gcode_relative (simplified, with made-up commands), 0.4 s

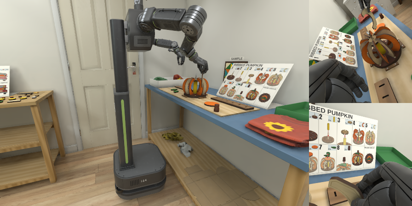R 441 -234 1013, 29 27 -92, 76 -65 5, 0, tips 13 34 104, 20 46 105, 5 47 104, -9 36 47, -18 35 43. L 486 212 1061, 0 0 -100, -33 94 0, 14, tips 13 -26 105, 20 -53 105, 5 -53 105, -8 -34 56, -18 -33 50. Base. Camera -162 -1119 1088, 26 92 -28, 96 -28 -1

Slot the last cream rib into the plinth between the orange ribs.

T1 G91 G1 X1.4 Y38.7 Z-40.4 A0.7 B-0.6 C7.9 S0.0
T2 G91 G1 X-0.1 Y0.3 Z0.0 A0.0 B0.0 C0.0 S14.6
